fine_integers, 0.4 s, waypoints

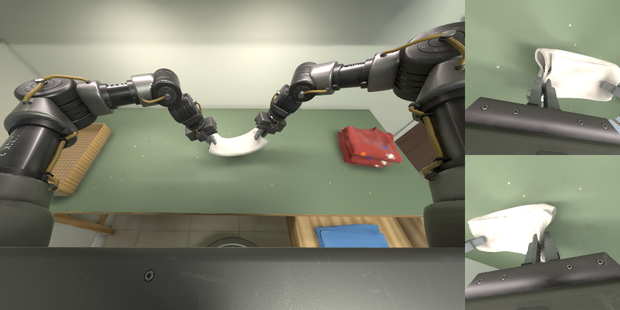R 581 -114 876, 3 35 -94, 15 -93 -34, 10. L 553 86 875, 13 -33 -94, 10 -93 34, 6. Base. Head 0 54. Camera 123 0 1383, 58 0 -81, 0 -100 0
58142,-11373,87564,-27771,-2061,-846,952,55331,8633,87456,27879,1717,1538,629,0,0,0,12,9509

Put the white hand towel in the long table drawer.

58625,-12146,88416,-27392,-4945,-303,590,51906,7045,88320,27652,4530,2043,534,-1,0,12,191,9404
